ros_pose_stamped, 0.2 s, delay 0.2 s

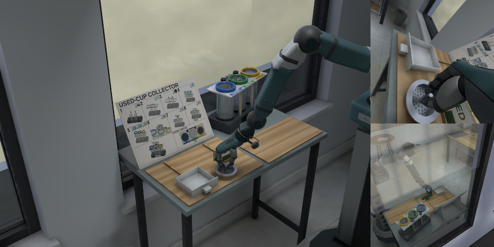R 476 -413 50, 0 0 -100, 69 -72 0, 6, tips 15 33 124, 21 54 125, 4 55 125. Base. Camera 1557 540 1077, -58 -64 -50, -73 68 -3
pose: {position: {x: 0.4755, y: -0.4132, z: 0.0502}, orientation: {x: 0.928, y: 0.372, z: 0.001, w: 0.001}}
gripper: {position: 0.0064}
thumb: {thumb_x: 0.0153, thumb_y: 0.0333, thumb_z: 0.1241}
index: {index_x: 0.0211, index_y: 0.0540, index_z: 0.1249}
middle: {middle_x: 0.0043, middle_y: 0.0554, middle_z: 0.1254}
base: {forward: 0.0000, left: 0.0000, turn_left: 0.000}

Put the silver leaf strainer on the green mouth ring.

pose: {position: {x: 0.4745, y: -0.4143, z: 0.0897}, orientation: {x: 0.928, y: 0.372, z: 0.001, w: 0.001}}
gripper: {position: 0.0000}
thumb: {thumb_x: 0.0165, thumb_y: 0.0445, thumb_z: 0.1209}
index: {index_x: 0.0207, index_y: 0.0483, index_z: 0.1225}
middle: {middle_x: 0.0042, middle_y: 0.0504, middle_z: 0.1229}
